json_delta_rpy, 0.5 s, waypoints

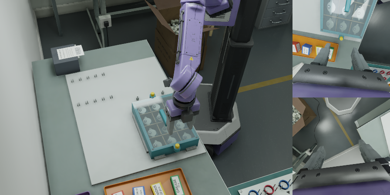R 330 -76 274, 0 0 -100, 0 100 0, 94. L 211 734 179, 0 0 -100, -93 -37 0, 60. Base. Camera 295 1407 1036, 3 -68 -73, -100 -5 1

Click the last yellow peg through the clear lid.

{"right": {"position": {"x": 0.2, "y": 0.3, "z": -0.2}}, "left": {"position": {"x": 0.2, "y": 0.5, "z": 1.3}, "rotation": {"roll": -0.1, "pitch": 0.1, "yaw": 0.0}}, "base": {"forward": 0.1, "left": 0.0, "turn_left": 0.0}}
